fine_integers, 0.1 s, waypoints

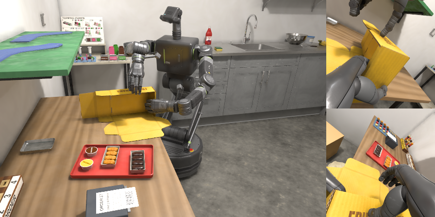R 708 74 172, 10 -1 -100, 89 45 8, 68, tips 14 4 125, 21 86 125, 4 86 125, -12 87 122, -28 89 109. L 596 91 66, -60 -73 -32, -73 67 -13, 15, tips 15 -36 122, 21 -67 124, 4 -66 124, -12 -72 121, -27 -70 109. Base. Camera 1690 669 595, -82 -38 -42, -43 90 2
70796,7415,17214,15961,26015,586,6766,1435,364,12475,2084,8648,12526,403,8612,12509,-1244,8677,12180,-2755,8925,10903,59630,9109,6577,7050,-18252,6864,1538,1539,-3640,12230,2058,-6747,12405,390,-6609,12382,-1230,-7188,12135,-2749,-6953,10903,0,0,0

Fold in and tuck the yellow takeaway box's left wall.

70995,7414,15714,15962,25896,778,6756,2149,286,12475,2081,8667,12526,406,8631,12512,-1240,8696,12180,-2744,8923,10903,59754,9766,6523,7081,-18234,6902,38,1765,-5716,11407,2071,-5794,12228,390,-6208,12279,-1231,-6951,12055,-2750,-6658,10903,24,9,-10
